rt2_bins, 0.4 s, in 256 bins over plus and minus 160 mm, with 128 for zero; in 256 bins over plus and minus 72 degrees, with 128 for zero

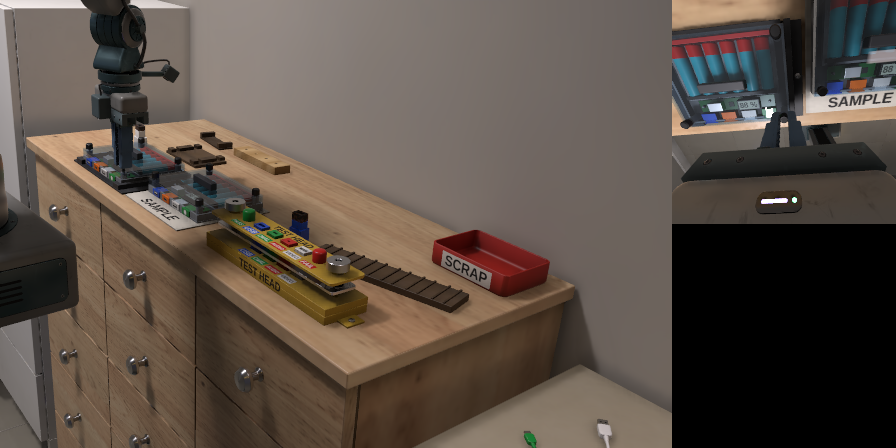R 406 212 951, 0 0 -100, -7 -100 0, 11. Base. Camera -175 -922 1336, 65 67 -36, 74 -67 7

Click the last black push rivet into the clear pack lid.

0 128 127 120 128 128 128 255 128 128 128
